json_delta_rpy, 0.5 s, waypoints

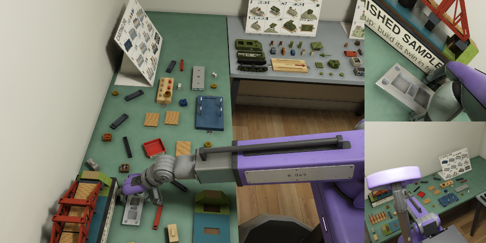R 698 -14 20, 0 0 -100, 100 -1 0, 57, tips 15 12 122, 24 83 123, 6 84 123, -9 31 78, -19 32 70. Base. Camera 520 446 975, 3 -66 -75, -100 -7 2

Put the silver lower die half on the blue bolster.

{"arm": {"position": {"x": -0.1, "y": -0.9, "z": 17.0}, "grip": 0.41, "thumb": {"thumb_x": 1.0, "thumb_y": 21.3, "thumb_z": -4.1}, "index": {"index_x": -1.1, "index_y": -12.7, "index_z": -0.5}, "middle": {"middle_x": -0.1, "middle_y": -15.0, "middle_z": -2.4}, "ring": {"ring_x": 1.0, "ring_y": -1.8, "ring_z": -7.2}, "little": {"little_x": 2.8, "little_y": -0.9, "little_z": -7.6}}}
